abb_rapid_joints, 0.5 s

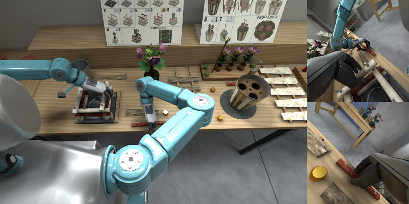R joints 79 51 -95 102 103 -101 -133, 333 -288 15, -3 -1 -100, -99 -10 4, 16, tips 15 32 124, 21 63 125, 4 63 125. L joints 102 20 -100 102 101 -43 -12, 410 -57 142, 0 -2 -100, -1 100 -2, 26, tips 15 -27 125, 21 -67 125, 4 -68 126. Torso joints 317. Base. Camera 2 -293 787, 51 -1 -86, -2 -100 -1
T_ROB_R: MoveAbsJ [78.8,51.4,-94.8,102.2,103.0,-101.4,-133.2], vmax, fine, tool0;
T_ROB_R: g_MoveTo 16.1;
T_ROB_R: Set_thumb [15.3,31.9,124.4];
T_ROB_R: Set_index [21.1,63.0,125.1];
T_ROB_R: Set_middle [4.1,62.9,125.0];
T_ROB_L: MoveAbsJ [102.2,20.2,-100.4,102.3,100.5,-43.3,-11.9], vmax, fine, tool0;
T_ROB_L: g_MoveTo 26.0;
T_ROB_L: Set_thumb [15.3,-26.6,124.5];
T_ROB_L: Set_index [21.2,-67.4,125.4];
T_ROB_L: Set_middle [3.9,-67.8,125.7];
Set_torso [317.5];
Set_base [0.0,0.0,0.0];

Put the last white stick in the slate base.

T_ROB_R: MoveAbsJ [78.7,51.3,-94.9,101.9,103.0,-101.4,-133.3], vmax, fine, tool0;
T_ROB_R: g_MoveTo 1.3;
T_ROB_R: Set_thumb [15.9,39.7,122.1];
T_ROB_R: Set_index [20.4,57.1,123.2];
T_ROB_R: Set_middle [4.4,59.0,123.3];
T_ROB_L: MoveAbsJ [104.2,20.0,-99.3,103.6,101.3,-45.2,-9.8], vmax, fine, tool0;
T_ROB_L: g_MoveTo 6.5;
T_ROB_L: Set_thumb [15.3,-35.5,124.7];
T_ROB_L: Set_index [21.2,-57.7,125.5];
T_ROB_L: Set_middle [3.9,-56.1,125.7];
Set_base [-0.1,-0.2,0.0];
